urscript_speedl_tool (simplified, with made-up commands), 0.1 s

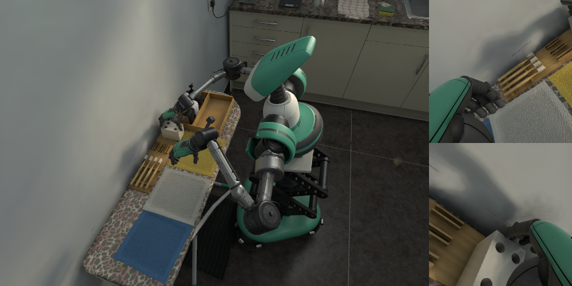R -281 1068 1026, 0 100 0, -95 0 31, 96, tips 15 -7 124, 21 107 123, 4 107 124, -12 113 117, -28 102 103. L -156 898 677, -1 100 0, 95 1 -30, 59, tips 15 -10 124, 21 -84 125, 4 -84 125, -12 -84 122, -28 -86 109. Base. Camera 1903, -4 76 65, 100 5 0

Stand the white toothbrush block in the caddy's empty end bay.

right: speedl(in_tool([-0.001, -0.001, -0.042, 0.00, 0.00, 0.00]), a=5)
right: rq_move(31)
right: set_thumb([0.000, 0.000, 0.000])
right: set_index([0.000, 0.000, 0.000])
right: set_middle([0.000, 0.000, 0.000])
right: set_ring([0.000, 0.000, 0.000])
right: set_little([0.000, 0.000, 0.000])
left: speedl(in_tool([0.000, 0.000, 0.000, 0.00, 0.00, 0.00]), a=5)
left: rq_move(97)
left: set_thumb([0.000, 0.000, 0.000])
left: set_index([0.000, 0.000, 0.000])
left: set_middle([0.000, 0.000, 0.000])
left: set_ring([0.000, 0.000, 0.000])
left: set_little([0.000, 0.000, 0.000])
set_base([0.000, 0.000, 0.00])
